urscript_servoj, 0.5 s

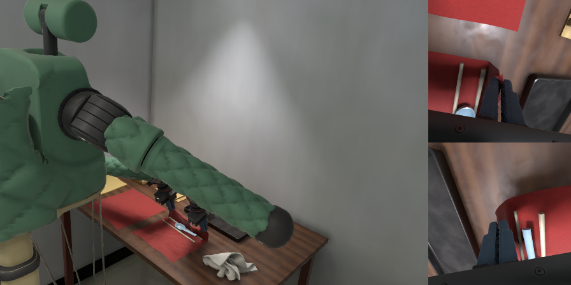R joints 50 55 -90 122 32 -71 -12, 578 -215 56, 33 0 -94, -94 -1 -33, 2. L joints 31 28 -69 116 20 -92 -18, 579 -4 57, 34 0 -94, 94 1 34, 6. Torso joints 856. Base. Camera -443 -1088 957, 71 60 -35, 67 -74 9
servoj([0.8640, 0.9532, -1.5721, 2.1342, 0.5520, -1.2325, -0.2102]) # right
rq_move(250) # right
servoj([0.5355, 0.4917, -1.2000, 2.0187, 0.3438, -1.6130, -0.3183]) # left
rq_move(241) # left
set_torso([0.856])
set_base([0.000, 0.000, 0.0000])

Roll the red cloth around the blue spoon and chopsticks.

servoj([0.7395, 0.9795, -1.5900, 2.2023, 0.0949, -1.2222, -0.0316]) # right
rq_move(247) # right
servoj([0.4818, 0.5224, -1.3049, 2.0810, -0.0202, -1.5455, -0.2209]) # left
rq_move(248) # left
